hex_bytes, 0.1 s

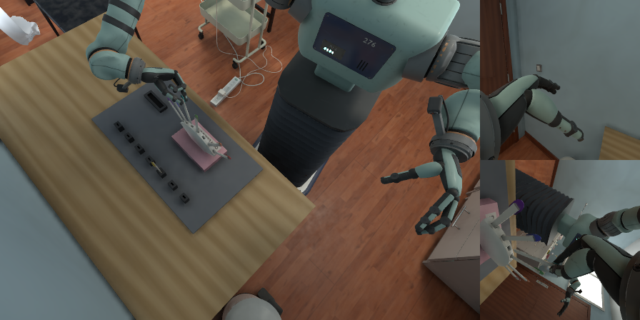R -109 620 434, 64 39 -66, 72 0 70, 0, tips 13 32 105, 14 46 105, 5 34 57. L 313 435 115, -76 54 -36, -19 35 92, 81, tips 13 10 103, 18 -89 104, 3 -89 105. Base. Camera 829, 7 92 39, 100 -8 0

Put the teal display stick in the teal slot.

8257FA822800800800FFF800800800800800800800800800800800800800800800000800800800800800800800800800800800800
